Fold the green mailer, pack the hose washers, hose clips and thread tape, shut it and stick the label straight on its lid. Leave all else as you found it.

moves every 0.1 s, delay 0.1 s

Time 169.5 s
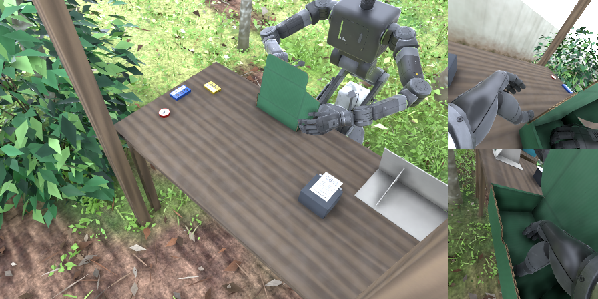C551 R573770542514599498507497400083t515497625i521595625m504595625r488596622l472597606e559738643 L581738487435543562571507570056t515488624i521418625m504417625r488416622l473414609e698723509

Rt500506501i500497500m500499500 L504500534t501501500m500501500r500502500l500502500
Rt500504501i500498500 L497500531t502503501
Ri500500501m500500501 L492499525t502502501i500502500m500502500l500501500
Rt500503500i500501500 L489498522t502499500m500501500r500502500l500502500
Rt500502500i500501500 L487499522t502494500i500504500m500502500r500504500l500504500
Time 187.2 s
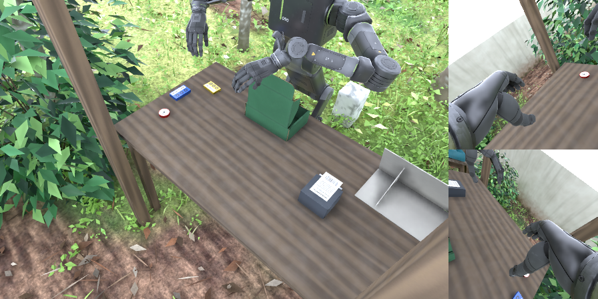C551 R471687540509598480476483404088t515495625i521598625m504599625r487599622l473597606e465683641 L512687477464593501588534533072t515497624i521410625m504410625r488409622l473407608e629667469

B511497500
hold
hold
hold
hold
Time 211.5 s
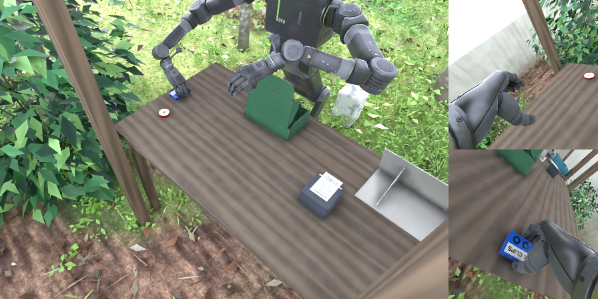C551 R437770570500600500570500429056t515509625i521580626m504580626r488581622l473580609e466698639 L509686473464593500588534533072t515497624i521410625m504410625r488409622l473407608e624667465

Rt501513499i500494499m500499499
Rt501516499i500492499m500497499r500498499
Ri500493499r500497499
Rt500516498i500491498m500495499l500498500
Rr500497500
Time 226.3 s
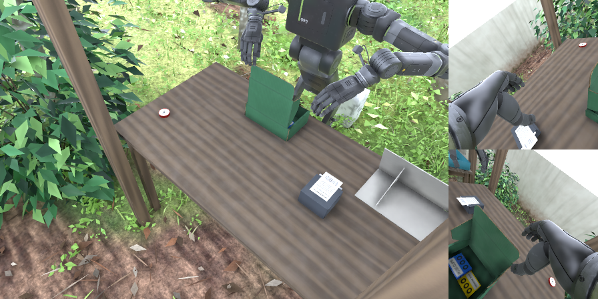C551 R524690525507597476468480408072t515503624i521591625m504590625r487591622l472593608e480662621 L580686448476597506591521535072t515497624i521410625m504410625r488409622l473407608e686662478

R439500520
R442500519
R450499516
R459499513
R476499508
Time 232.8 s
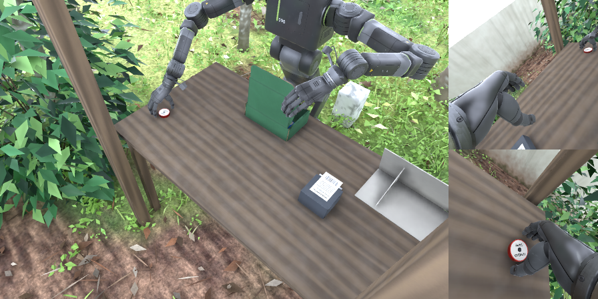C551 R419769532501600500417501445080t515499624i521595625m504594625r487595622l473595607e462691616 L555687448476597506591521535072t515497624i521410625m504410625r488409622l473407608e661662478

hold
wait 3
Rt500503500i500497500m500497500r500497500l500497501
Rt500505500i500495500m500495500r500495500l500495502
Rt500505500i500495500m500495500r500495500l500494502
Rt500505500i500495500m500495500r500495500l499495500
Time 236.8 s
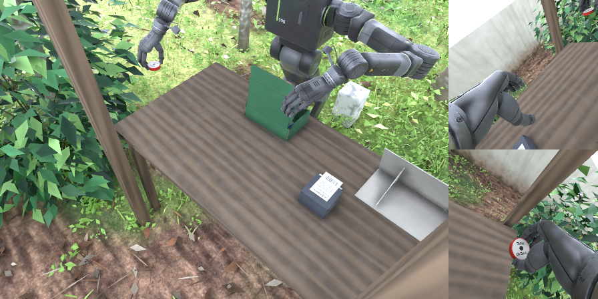C551 R420697532500600500417500445047t515515624i521578626m504577625r487571622l473573609e455662623 L555686448476597506591521535072t515497624i521410625m504410625r488409622l473407608e661662478

R525458498500498500500
R540474497500497500500
R554487495500496500500
R562495494500495500500
R565499493500494500500e501496491
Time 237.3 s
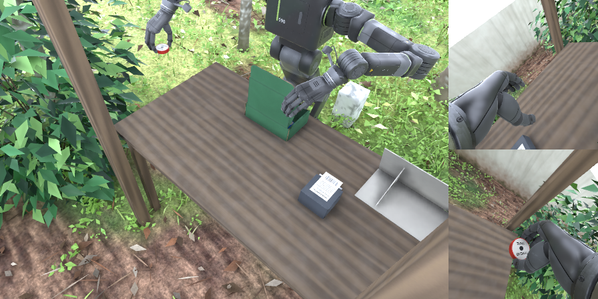C551 R435678530500600500419500442047t515515624i521578626m504577625r487571622l473573609e455655620 L555686448476597506591521535072t515497624i521410625m504410625r488409622l473407608e661662478

R566500493500494499500e502494485
R567500493500494499500e503493480
R566500493500495499500
R565500494500495499500
R564499494500494499500
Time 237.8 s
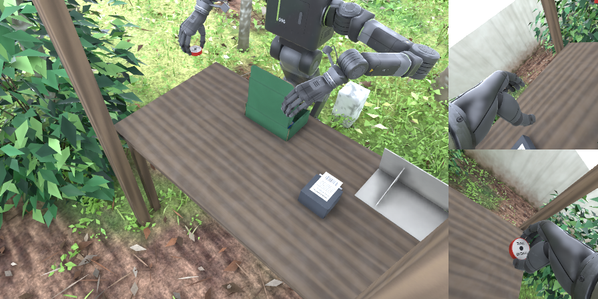C551 R469679526500600499425499434047t515515624i521578626m504577625r487571622l473573609e456652612 L555686448476597506591521535072t515497624i521410625m504410625r488409622l473407608e661662478

R566499494501494500500
R566499493501494500500e516482459
R565499493500495500500e519470463
R565499494500495499500e524465464
R565499495500494499500e529468462
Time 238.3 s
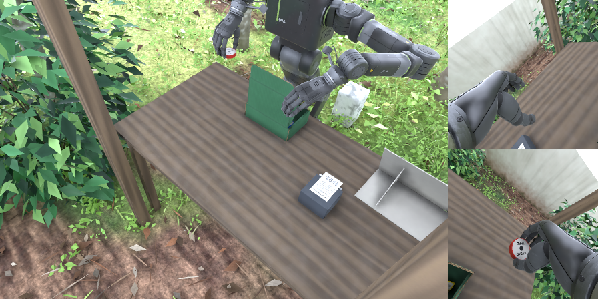C551 R503679521499600500432500427047t515515624i521578626m504577625r487571622l473573609e463645593 L555687448476597506591521535072t515497624i521410625m504410625r488409622l473407608e661662478

R565499495500494500500e534469461
R565498494500494500500e540465463
R565499493500495499500e545469464
R565499494500495499500e547479464
R564500494500495499500e551476470
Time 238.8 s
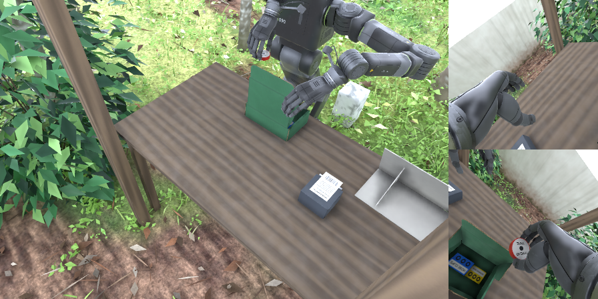C551 R536679517500600500439500421047t515515624i521578626m504577625r487571622l473573609e481628574 L555686448476597506591521535072t515497624i521410625m504410625r488409622l473407608e661662478

R558506495499495500500e553470479
R547516496499496500500e545482482
R530533498500497499500
R515548499500498499500e513530476
R503559500e500554473
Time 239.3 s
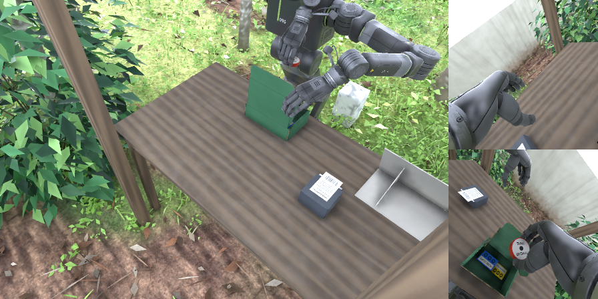C551 R562684514499600500445500417047t515515624i521578626m504577625r487571622l473573609e504620561 L556686448476597506591521535072t515497624i521410625m504410625r488409622l473407608e661662477

R499564500e495575473
R499565500e494585479
R500565501e494588489
R500564502e497587499
R499565502e500586508
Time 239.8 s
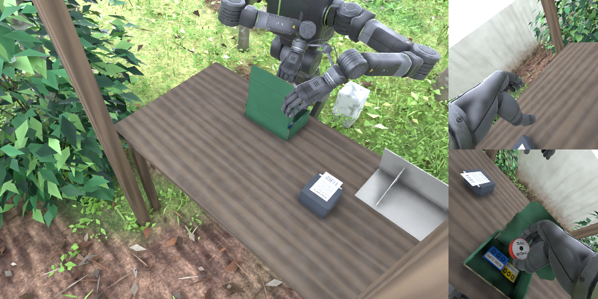C551 R564718513500600500446500416047t515515624i521578626m504577625r487571622l473573609e501656551 L555686448476597506591521535072t515497624i521410625m504410625r488409622l473407608e661662478

R499564502e503582516
R499561502e505575522
R499548501e506558522
R499533501e506538518
R498526500e505528515
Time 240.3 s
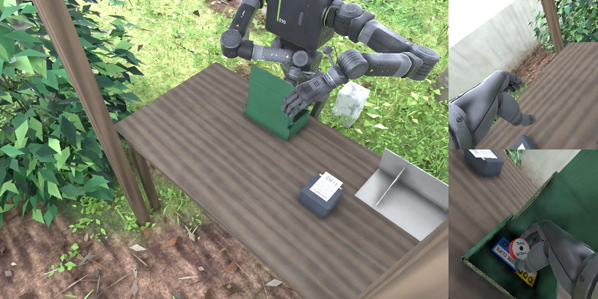C551 R565750513500600501446501416047t515515624i521578626m504577625r487571622l473573609e503695559 L555686448476597506591521535072t515497624i521410625m504410625r488409622l473407608e661662477

R499525501e506527515
R499521501e506525515
R499516501e506522514
R499512500e505517511
R500510501e505513508
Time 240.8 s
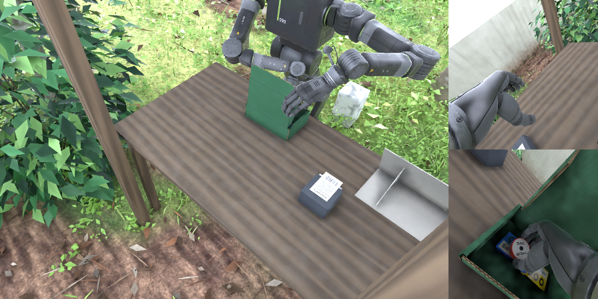C551 R564762513500600500446500416047t515515624i521578626m504577625r487571622l473573609e505709567 L555686448476597506591521535072t515497624i521410625m504410625r488409622l473407608e661662478

R499506501
hold
hold
R499499500
hold
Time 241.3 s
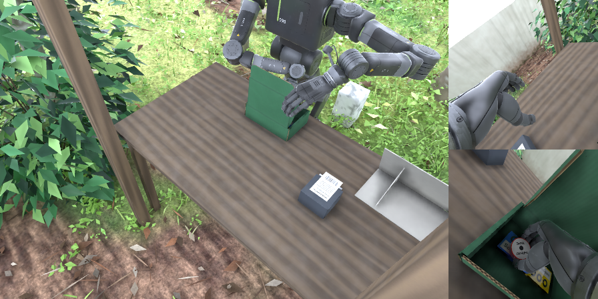C551 R564764513500600500446500416047t515515624i521578626m504577625r487571622l473573609e506712569 L556686448476597506591521535072t515497624i521410625m504410625r488409622l473407608e661662478

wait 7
Rt501511499i500493499m500496500
Rt500504500i500498500m500499500
Rt500499500i500501500m500501500r500501500l500501500
Rt500499500i500501500r500502500l500502500
Rt500498500i500502500m500502500r500503500l500503500
R500499501t500498500i500502500m500503500r500503500l500503500
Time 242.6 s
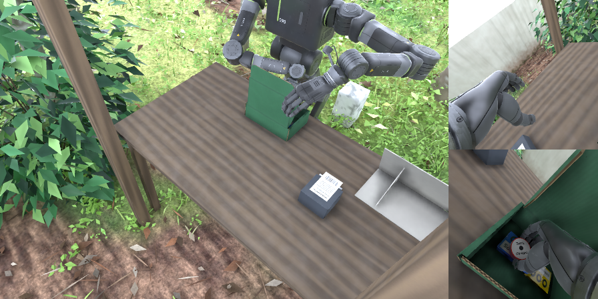C551 R564764513500600500446500416051t515513625i521580626m504578625r487572622l473574609e506712569 L555686448476597506591521535072t515497624i521410625m504410625r488409622l473407608e661662478

Rt500495500i500505500m500506500r500507500l500507500
Rt500491500i500509500m500510500r500514500l500515500
Rt500493500r500514500
Rr500510500
Rl500502499
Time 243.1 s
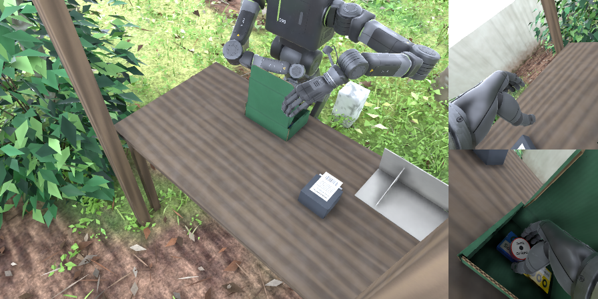C551 R564764513500600500446500416068t515505625i521588626m504588625r487586622l473590609e506712569 L555686448476597506591521535072t515497624i521410625m504410625r488409622l473407608e661662478

hold
hold
R499485502l499503499e502505503
R499469502e504508505
R499452502
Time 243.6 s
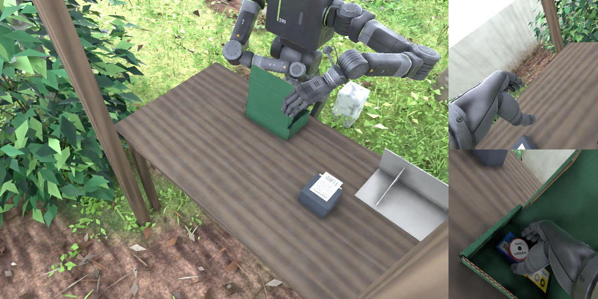C551 R564760513500600500446500416071t515504625i521589626m504589625r487590622l473589609e506712569 L555687448476597506591521535072t515497624i521410625m504410625r488409622l473407608e661662478

R499443501
R500436501498499500500
R500437501497497500500e496470479
R500435501494493499500e485451474
R499436502491491499500e476435474
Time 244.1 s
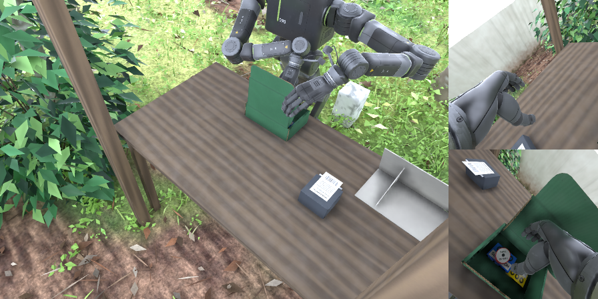C551 R564730513501600496448497414071t515504625i521589626m504589625r487590622l473590609e506706564 L556686448476597506591521535072t515497624i521410625m504410625r488409622l473407608e661662478

R498437503490489499500e473427480
R496437504489488498500e472421489
R489446505490490498500e469426502
R479457507492492499500e466436515
R463472510495495499500e459461530
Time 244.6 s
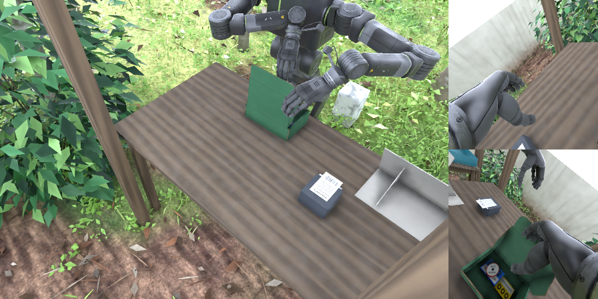C551 R561700514505598479465482408071t515504625i521590626m504589625r487590622l473590609e491670557 L555687448476597506591521535072t515497624i521410625m504410625r488409622l473407608e661662478

R450487513e452486543
R442496514500499499500
R438498514
R437500514e458514567
R439500514
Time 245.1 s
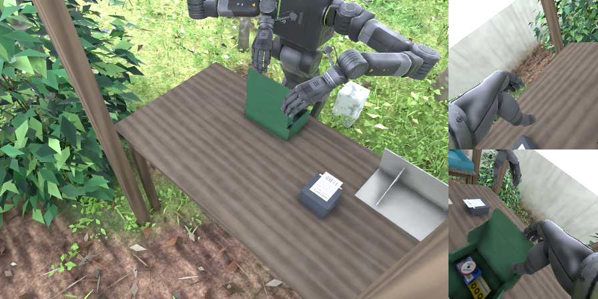C551 R534695520507597476468479408071t515504625i521590626m504589625r487590622l473590609e468661581 L555686448476597506591521535072t515497624i521410625m504410625r488409622l473407608e661662478

R439500515
R438498515
R437499515
R438499515e495497566
R438500515
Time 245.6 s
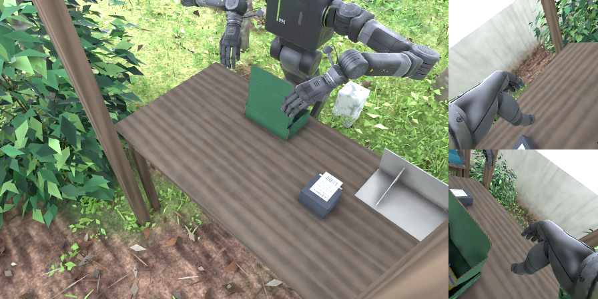C551 R503695527507597476468480407071t515504625i521590626m504589625r487590622l473590609e456665618 L555686448476597506591521535072t515497624i521410625m504410625r488409622l473407608e661662478

R438499515
R439500514
R439499514
R447499513
R458499510
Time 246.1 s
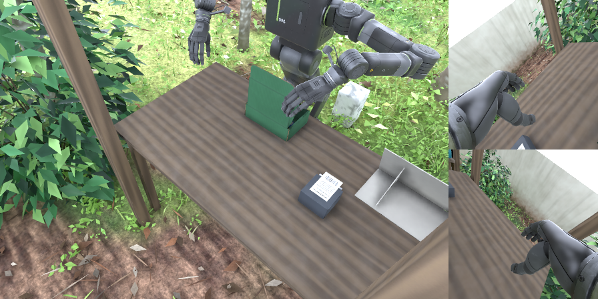C551 R471695535507597476468480408071t515504625i521590626m504589625r487590622l473590609e458664644 L555686448476597506591521535072t515497624i521410625m504410625r488409622l473407608e661662478

R477499506
R492499502
hold
hold
hold
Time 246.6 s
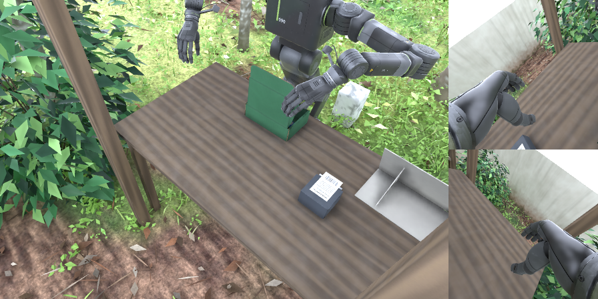C551 R462695537507597476468480408071t515504625i521590626m504589625r487590622l473590609e459664649 L555686448476597506591521535072t515497624i521410625m504410625r488409622l473407608e661662478

hold
hold
R501499501
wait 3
B498502500
B491506500
B482513501
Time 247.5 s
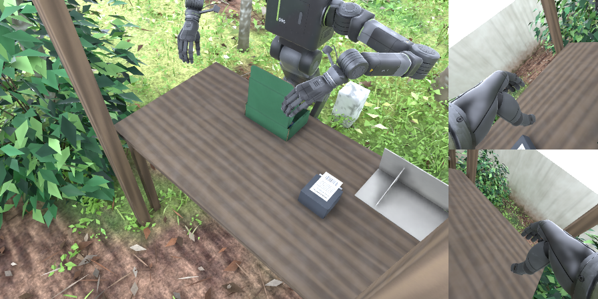C551 R463695537507597476468480408071t515504625i521590626m504589625r487590622l473590609e459664649 L555686448476597506591521535072t515497624i521410625m504410625r488409622l473407608e662662478

B472520501
B463527502
B456532502
B451536502
B448538502
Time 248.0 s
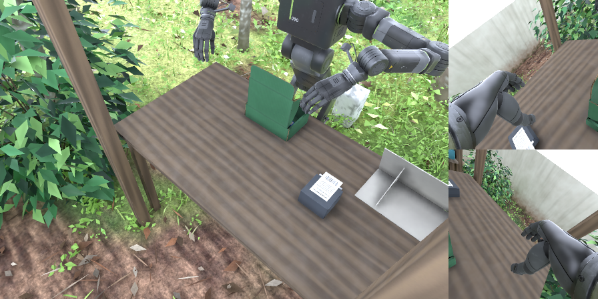C551 R479695539507597476468480407071t515504625i521590626m504589625r487590622l473590609e478664652 L571686451476597505591521535072t515497624i521410625m504410625r488409622l473407608e682662482

B445540502
B446540503
B447539503
B451536502
B456532501
